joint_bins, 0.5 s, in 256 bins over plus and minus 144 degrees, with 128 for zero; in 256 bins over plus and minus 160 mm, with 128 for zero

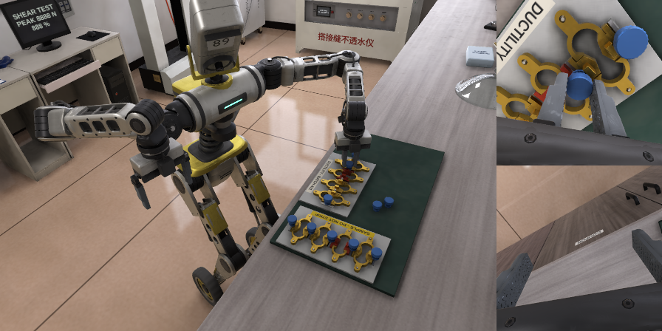R joints 13 115 13 117 -56 100 -150, 292 -362 297, 0 0 -100, 0 100 0, 110. L joints 84 64 -92 116 -95 84 -170, 389 270 61, 0 0 -100, 66 75 0, 26. Torso joints 361. Base. Camera 934 -608 881, -61 48 -63, 66 74 -8

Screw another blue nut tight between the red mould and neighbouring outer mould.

128 128 128 128 128 128 128 255 128 128 128 128 128 128 168 95 129 128 128 128
